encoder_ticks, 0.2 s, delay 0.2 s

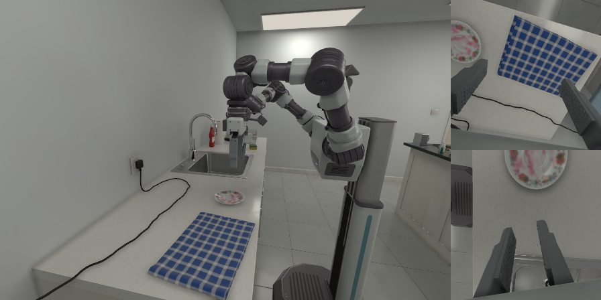R joints 133 4 -123 94 -42 36 -103, 509 49 1072, 5 21 -98, 92 37 13, 30. L joints -24 146 25 84 -84 50 112, 466 405 1188, 0 0 -100, 0 100 0, 104. Torso joints 692. Camera 367 1038 1387, 20 -94 -26, -98 -21 1
3556,2093,653,3118,1566,2462,871,30,1773,3711,2336,2999,1096,2620,3321,104,692

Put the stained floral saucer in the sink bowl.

3456,2185,750,3183,1544,2330,1268,30,1773,3711,2336,3000,1096,2620,3321,104,692
